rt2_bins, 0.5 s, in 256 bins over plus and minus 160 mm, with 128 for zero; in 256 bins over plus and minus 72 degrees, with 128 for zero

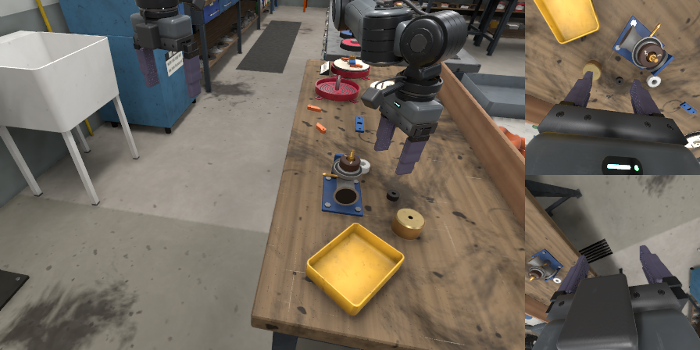R 461 49 249, 0 0 -100, 0 -100 0, 94. L 369 479 157, 0 1 -100, -79 -62 -1, 68. Base. Camera 898 453 483, -70 -33 -63, -43 90 1

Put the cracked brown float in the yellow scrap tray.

0 128 128 128 128 128 128 0 113 73 115 127 128 118 71 128 128 128
